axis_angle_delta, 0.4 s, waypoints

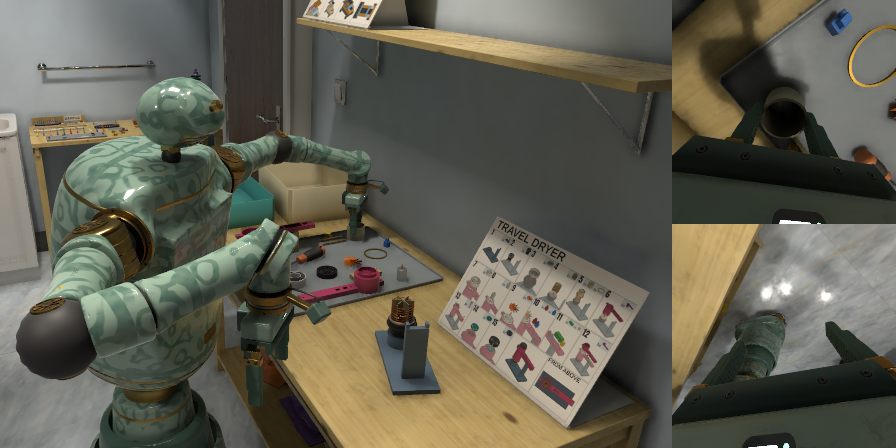R 397 -300 218, 0 0 -100, 0 -100 0, 110. L 324 742 43, 1 0 -100, -5 -100 0, 56. Base. Camera 664 -1049 792, -20 90 -38, 97 23 3

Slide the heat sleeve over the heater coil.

right position: 0.0 0.0 0.0; rotation: 0.91 -0.24 -0.35 0.1
left position: 0.3 -0.8 1.6; rotation: 0.18 -0.98 -0.01 0.1; gripper: 4.9
base: 0.0 0.0 -0.1
